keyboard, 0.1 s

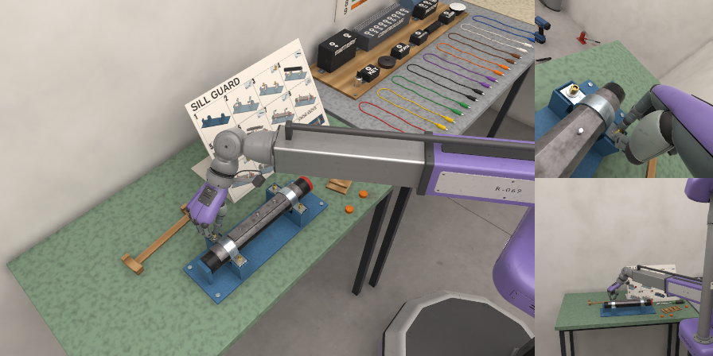R -146 852 572, 0 100 0, -60 0 -80, 0, tips 15 41 121, 16 60 121, 7 33 70, -8 29 64, -17 31 56. Base. Camera 929, -2 75 66, 100 2 0

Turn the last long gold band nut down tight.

> e1
